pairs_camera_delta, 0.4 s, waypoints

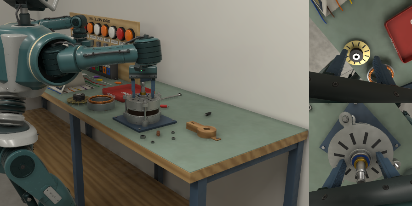R -46 -34 1637, 0 96 29, -100 1 -2, 66. L -355 -187 1958, 1 95 30, 99 3 -15, 56. Base. Camera 1412, 0 -96 -29

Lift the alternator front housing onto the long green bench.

R: position x=+0 y=+1 z=+0 rotation rx=+0.0 ry=+0.0 rz=+0.0 grip=-38 | L: position x=+0 y=+0 z=+0 | base forward=+0 left=+0 turn_left=+0.0
